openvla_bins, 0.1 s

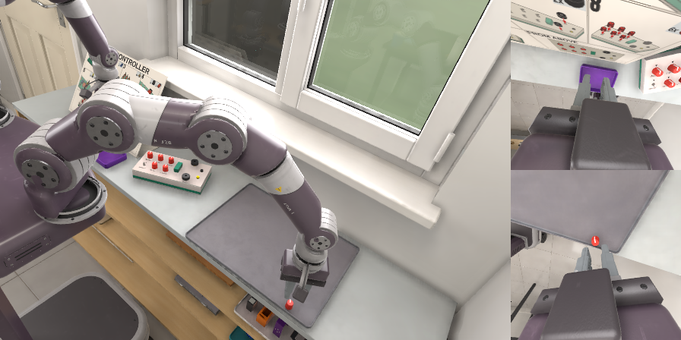R 91 283 782, -13 76 63, 99 17 0, 22. L -473 -167 1131, -13 77 63, 79 47 -40, 22. Base. Camera 1507, 13 -77 -63

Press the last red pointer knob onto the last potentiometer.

128 128 128 128 128 128 61 128 128 128 128 128 128 61 128 128 128
